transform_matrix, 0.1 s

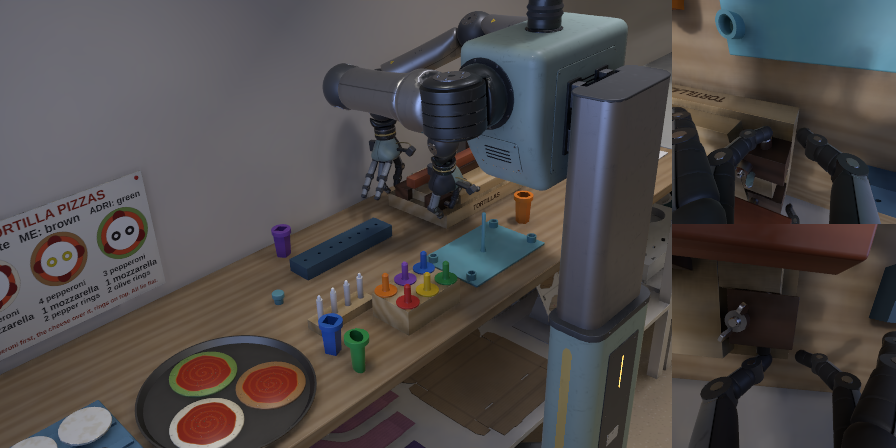R 622 -150 68, -8 -2 -100, -17 98 -1, 26, tips 0 -23 145, 23 103 129, 0 21 146, -23 103 129. L 421 -149 60, 19 -26 -95, 3 96 -26, 27, tips 0 23 145, 23 -101 131, 0 -21 146, -23 -102 129. Base. Camera -702 1170 949, 68 -56 -47, -67 -74 -8
right matrix: -0.981 -0.175 -0.083 0.622 -0.174 0.985 -0.022 -0.150 0.085 -0.008 -0.996 0.068; gripper: 0.026; thumb: 0.000 -0.023 0.145; index: 0.023 0.103 0.129; middle: 0.000 0.021 0.146; ring: -0.023 0.103 0.129
left matrix: -0.981 0.035 0.189 0.421 -0.016 0.965 -0.263 -0.149 -0.192 -0.261 -0.946 0.060; gripper: 0.027; thumb: 0.000 0.023 0.145; index: 0.023 -0.101 0.131; middle: 0.000 -0.021 0.146; ring: -0.023 -0.102 0.129
base: 0.000 0.000 0.000

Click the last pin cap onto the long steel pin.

right matrix: -0.982 -0.160 -0.103 0.612 -0.158 0.987 -0.024 -0.150 0.105 -0.008 -0.994 0.065; gripper: 0.022; thumb: 0.000 -0.020 0.144; index: 0.023 0.103 0.128
left matrix: -0.977 0.011 0.214 0.435 -0.045 0.966 -0.256 -0.148 -0.210 -0.259 -0.943 0.061; gripper: 0.030; thumb: 0.000 0.024 0.145; index: 0.023 -0.103 0.129; middle: 0.000 -0.025 0.148; ring: -0.023 -0.103 0.129
base: 0.000 0.000 -0.001
